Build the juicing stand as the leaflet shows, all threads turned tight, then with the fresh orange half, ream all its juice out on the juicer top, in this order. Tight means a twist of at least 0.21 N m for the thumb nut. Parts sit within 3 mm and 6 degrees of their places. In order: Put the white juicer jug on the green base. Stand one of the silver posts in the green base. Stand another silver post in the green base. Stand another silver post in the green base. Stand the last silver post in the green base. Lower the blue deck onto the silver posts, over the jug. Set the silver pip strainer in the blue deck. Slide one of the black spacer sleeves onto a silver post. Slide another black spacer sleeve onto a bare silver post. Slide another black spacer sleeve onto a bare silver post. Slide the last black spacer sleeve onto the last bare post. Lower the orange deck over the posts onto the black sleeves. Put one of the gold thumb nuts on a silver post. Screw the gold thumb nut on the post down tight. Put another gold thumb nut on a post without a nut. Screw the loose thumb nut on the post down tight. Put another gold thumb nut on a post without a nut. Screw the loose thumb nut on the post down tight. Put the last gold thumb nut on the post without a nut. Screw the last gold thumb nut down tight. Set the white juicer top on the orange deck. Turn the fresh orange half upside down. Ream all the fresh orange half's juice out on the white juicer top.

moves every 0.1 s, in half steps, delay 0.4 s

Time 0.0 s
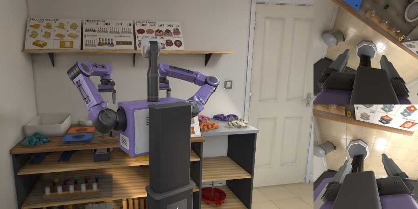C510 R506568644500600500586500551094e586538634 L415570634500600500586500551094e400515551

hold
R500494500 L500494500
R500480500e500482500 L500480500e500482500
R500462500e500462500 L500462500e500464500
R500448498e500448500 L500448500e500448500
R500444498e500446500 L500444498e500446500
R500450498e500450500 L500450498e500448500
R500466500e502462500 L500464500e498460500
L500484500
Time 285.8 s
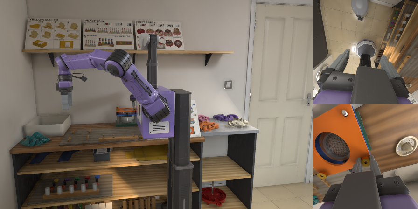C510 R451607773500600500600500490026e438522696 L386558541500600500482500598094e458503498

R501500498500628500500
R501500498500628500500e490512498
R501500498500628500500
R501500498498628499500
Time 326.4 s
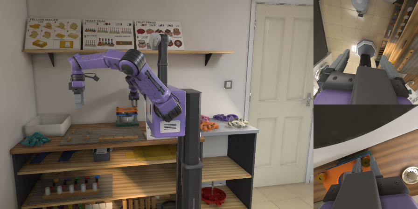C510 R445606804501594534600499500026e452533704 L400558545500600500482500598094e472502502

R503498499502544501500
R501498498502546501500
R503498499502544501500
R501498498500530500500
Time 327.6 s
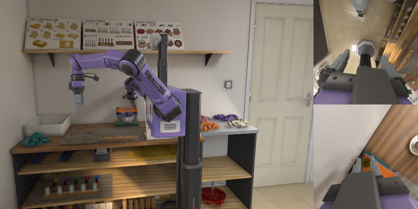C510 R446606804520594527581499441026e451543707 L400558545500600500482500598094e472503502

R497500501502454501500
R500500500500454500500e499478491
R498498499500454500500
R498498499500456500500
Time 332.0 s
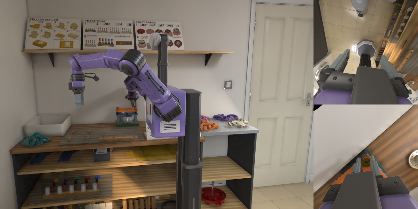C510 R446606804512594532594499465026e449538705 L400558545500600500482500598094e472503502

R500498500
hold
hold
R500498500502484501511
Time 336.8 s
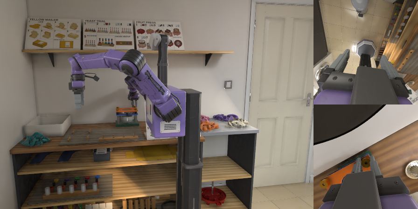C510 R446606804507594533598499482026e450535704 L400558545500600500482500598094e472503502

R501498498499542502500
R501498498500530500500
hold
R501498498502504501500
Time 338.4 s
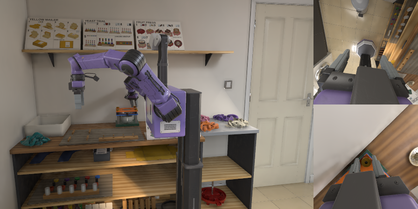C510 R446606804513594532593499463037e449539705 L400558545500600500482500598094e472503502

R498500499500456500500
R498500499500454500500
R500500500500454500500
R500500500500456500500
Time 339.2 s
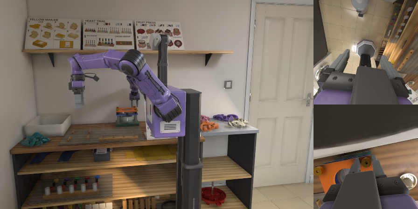C510 R445606804494594534598499519037e454531705 L400558545500600500482500598094e472503502

R498500499500454500500
R498500499499456502500
R498498499499456502500
R499500497500456500500
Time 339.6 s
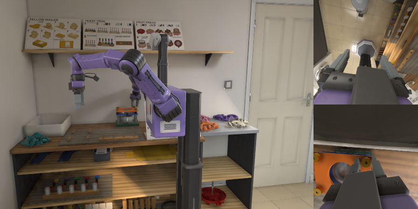C510 R445606804486594531591499542037e458529707 L400558545500600500482500598094e472502502

R499500497500458500500
R499500497500470500500
R500498500500488500483
R500498500500512500500
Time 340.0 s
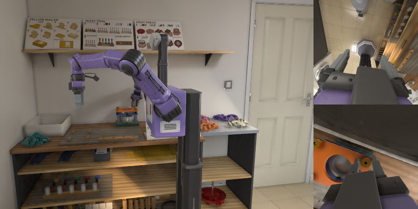C510 R445606804477594525574500568037e463530710 L400558545500600500482500598094e472502502

R502500501500530500500
R502500501500542500500
R502500501500544500500
R502500501500546500500
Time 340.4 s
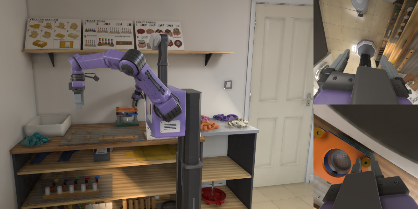C510 R444606804473594521562500578026e467531712 L400558545500600500482500598094e472502502

R502500501500544500500e466500482
R502500501500546500500
R502500501500544500500
R502500501500546500500
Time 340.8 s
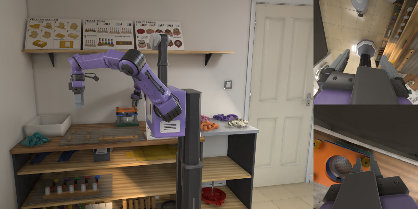C510 R445606804479594527579500561026e463529709 L400558545500600500482500598094e472502502

R503500499500544500500
R503500499500546500500
R503500499500544500500
R503500499500546500500
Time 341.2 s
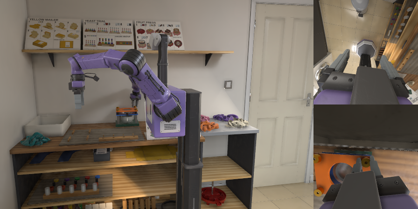C510 R445606804488594532593500537026e457530707 L400558545500600500482500598094e472502502

R503498499500544500500
R503498499500544500500
R501498498500544500500
R501498498500546500500
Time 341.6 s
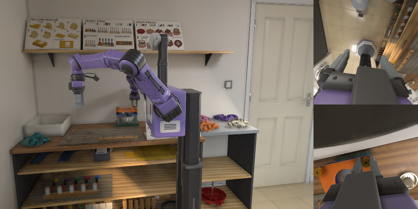C510 R445606804497594534600500510026e453531705 L400558545500600500482500598094e472502502

R501498498500546500500
R503498499500546500500
R503498499500544500500
R503498499500544500500
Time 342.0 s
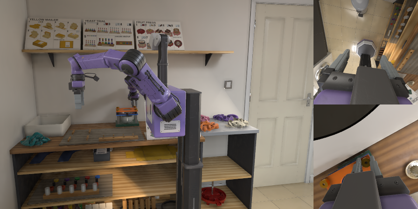C510 R446606804506594534598500482026e450535704 L400558545500600500482500598094e472502502

R501498498500542500500
R501498498502530501500
hold
hold
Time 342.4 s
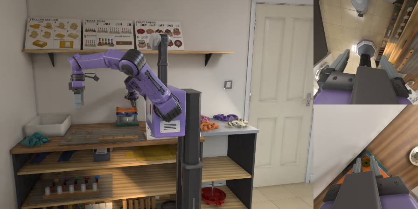C510 R446606804514594531591500459026e449539705 L400558545500600500482500598094e472502502

hold
R500498500500484500511
R498498499500470500500
R497498501500458500500e489480485
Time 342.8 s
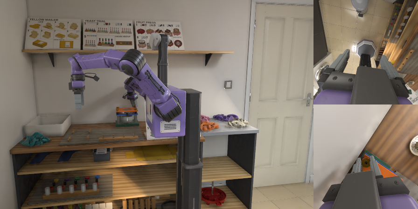C510 R446606804520594527581500441026e451542707 L400558545500600500482500598094e472502502

R498500499500456500500
R497500501500454500500
R500500500500454500500
R499500502500454500500
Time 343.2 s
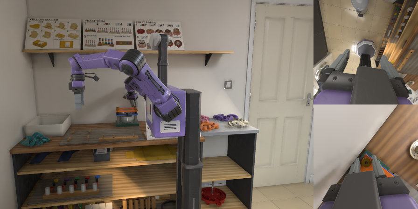C510 R446606804517594529587500451037e450541706 L400558545500600500482500598094e472502502

R500500500500456500500
R498500499500456500500
R498500499500456500500
R498498499500454500500
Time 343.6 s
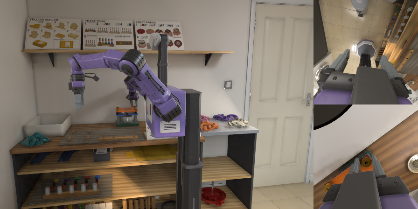C510 R445606804508594533597500477037e449537704 L400558545500600500482500598094e472503502

R500500500500454500500
R500500500500454500500
R498500499500456500500
R498500499500456500500
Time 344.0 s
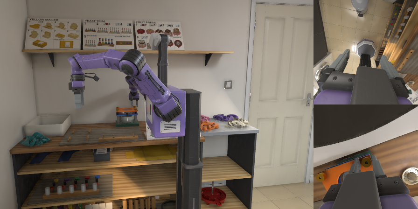C510 R445606804499594534600500504037e452533704 L400558545500600500482500598094e472503502

R498498499500456500500e521496511
R499500497500454500500
R499500497500454500500
R499500497500456500500
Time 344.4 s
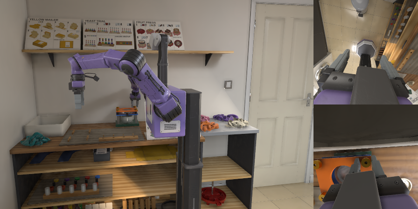C510 R445606804490594532595500532037e456530706 L400558545500600500482500598094e472503502

R498498499500456500500
R500500500500456500500
R498500499500458500500
R499500497499470502500
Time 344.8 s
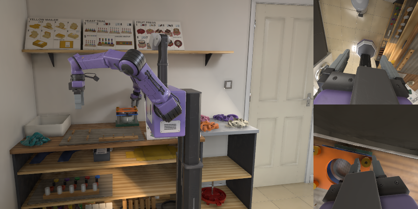C510 R445606804481594528582499557037e460529708 L400558545500600500482500598094e472503502

R498500499499488502483
R500498500500512500500
R502498501500530500500
R502498501500540500500
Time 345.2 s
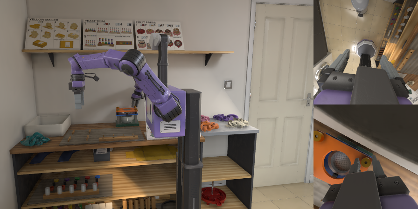C510 R444606804474594522564499577037e465531711 L400558545500600500482500598094e472503502

R503500499500544500500
R503498499500546500500
R503498499500546500500
R503498499500546500500
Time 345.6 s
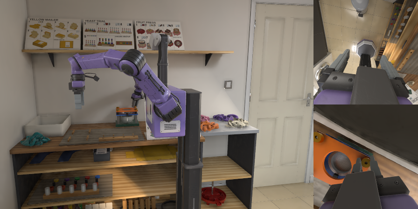C510 R444606804476594524570500572026e465531711 L400558545500600500482500598094e472503502

R503498499500546500500
R503498499500546500500
R503498499500544500500
R503498499500544500500
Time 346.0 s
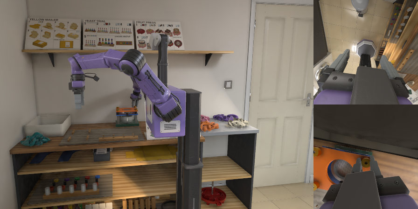C510 R445606804482594529585500552026e461529708 L400558545500600500482500598094e472502502

R503498499500544500500e471520491
R503498499500544500500
R501498498500546500500
R501498498500546500500
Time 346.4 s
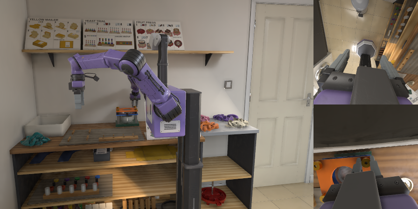C510 R445606804492594534597500523026e456530706 L400558545500600500482500598094e472502502

R501498498500546500500
R501498498500544500500
R501498498500544500500
R502498496500544500500
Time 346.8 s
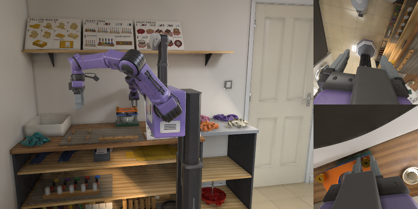C510 R445606804501594534600500499026e451533704 L400558545500600500482500598094e472503502

R502498496500544500500
R502498496500546500500
R501498498500542500500
R501498498500530500500
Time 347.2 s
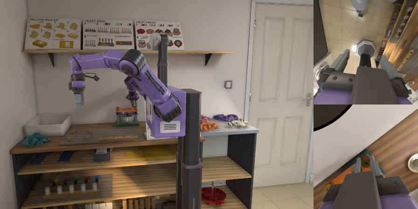C510 R446606804511594532595500468026e449537705 L400558545500600500482500598094e472503502

hold
hold
hold
hold
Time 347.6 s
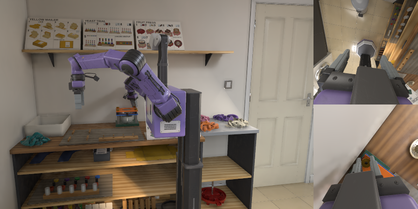C510 R446606804519594528583499444026e450542706 L400558545500600500482500598094e472503502

R498498499500484500511
R498498499500470500500
R498498499500458500500
R500500500500456500500
R500500500500454500500
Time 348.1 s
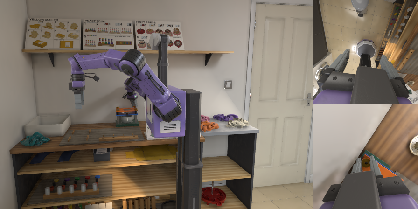C510 R446606804520594527581499441026e451543707 L400558545500600500482500598094e472503502

R500500500500454500500e497478490
R500500500500454500500
R498498499500456500500
R498500499500456500500
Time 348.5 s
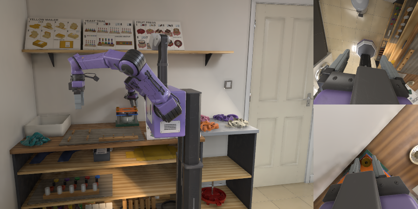C510 R446606804514594531592499460037e450539705 L400558545500600500482500598094e472503502

R498500499500456500500
R498500499500454500500
R500500500500454500500
R498500499500454500500
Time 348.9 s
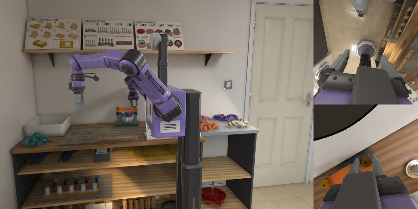C510 R446606804506594533599499484037e450535704 L400558545500600500482500598094e472502502

R498500499500456500500
R498500499500456500500
R498500499500456500500
R498498499500454500500
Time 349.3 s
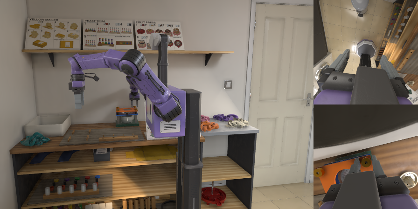C510 R445606804497594534599499512037e453531705 L400558545500600500482500598094e472503502

R501500498500454500500
R501500498500456500500
R499500497499456502500
R498500499499456502500e524514516
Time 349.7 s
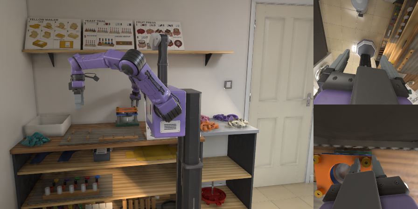C510 R445606804486594531591499542037e458530707 L400558545500600500482500598094e472503502

R498498499500458500500
R498500499500470500500
R498500499500488500483
R500500500500512500500
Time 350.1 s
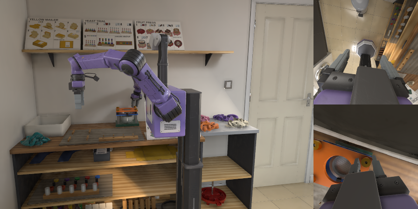C510 R445606804478594526576500565037e463529710 L400558545500600500482500598094e472503502

R503498499500530500500
R502498501500540500500
R502498501500544500500
R502498501500546500500
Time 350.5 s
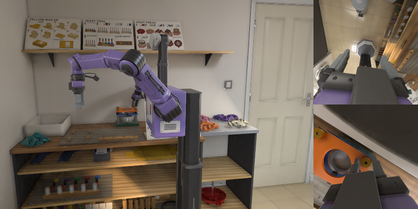C510 R444606804473594521562500579027e466532712 L400558545500600500482500598094e472503502

R502498501500546500500e464500481
R503498499500546500500
R503498499500546500500
R503498499500544500500
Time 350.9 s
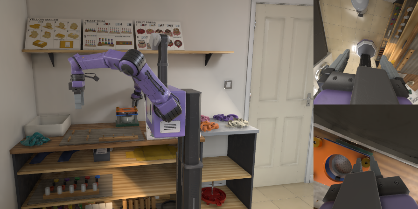C510 R445606804478594526577500564026e463530709 L400558545500600500482500598094e472503502

R503498499500544500500
R503498499500544500500
R503498499500546500500
R503498499500546500500
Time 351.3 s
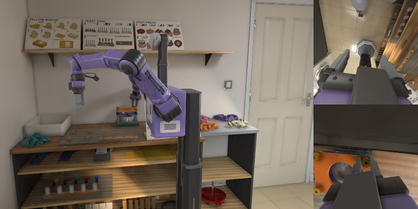C510 R445606804486594531590500543026e457530707 L400558545500600500482500598094e472502502

R503498499500546500500
R501498498500544500500
R501498498500544500500
R501498498500544500500
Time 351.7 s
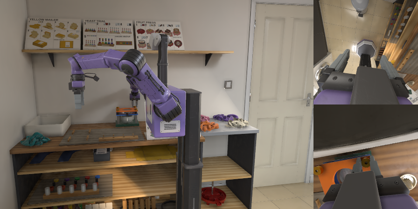C510 R445606804496594534599500513026e453532705 L400558545500600500482500598094e472502502

R501498498500546500500
R501498498500546500500
R501498498500544500500
R501498498503544499500
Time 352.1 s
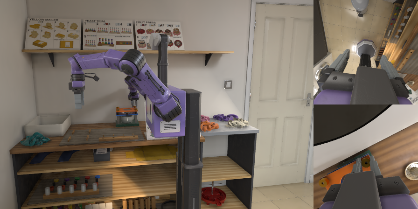C510 R446606804505594533599500485026e450535704 L400558545500600500482500598094e472502502

R501498498503542499500
R501498498502530501500
hold
hold
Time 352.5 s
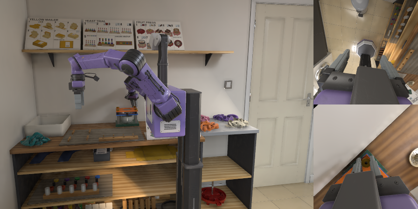C510 R446606804514594530591500458026e449540705 L400558545500600500482500598094e472502502

R501498498500500500500
hold
hold
R498498499500484500511
